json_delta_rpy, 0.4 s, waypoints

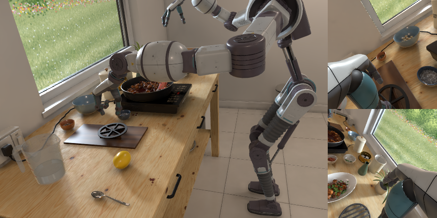R 681 -366 1214, 0 0 -100, 82 57 0, 119, tips 21 -14 152, 30 130 154, 6 130 155. L 705 646 995, 0 0 -100, -100 -6 0, 32, tips 21 -22 153, 22 -94 154, 9 -54 93. Base. Camera 122 1514 1461, 32 -84 -43, -95 -31 -10

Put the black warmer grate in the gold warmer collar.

{"right": {"position": {"x": 0.2, "y": -0.1, "z": -0.3}, "rotation": {"roll": 0.1, "pitch": 0.1, "yaw": 0.0}, "thumb": {"thumb_x": -0.1, "thumb_y": 0.1, "thumb_z": 0.0}, "index": {"index_x": 0.1, "index_y": -0.1, "index_z": 0.0}, "middle": {"middle_x": -0.1, "middle_y": -0.1, "middle_z": 0.0}}, "left": {"position": {"x": -7.9, "y": 16.1, "z": -14.6}, "grip": 0.28, "thumb": {"thumb_x": 0.1, "thumb_y": 0.7, "thumb_z": 0.1}, "index": {"index_x": -0.3, "index_y": 0.2, "index_z": 0.1}, "middle": {"middle_x": -0.5, "middle_y": 0.2, "middle_z": -0.5}}, "base": {"forward": 0.4, "left": 0.3, "turn_left": 0.0}}
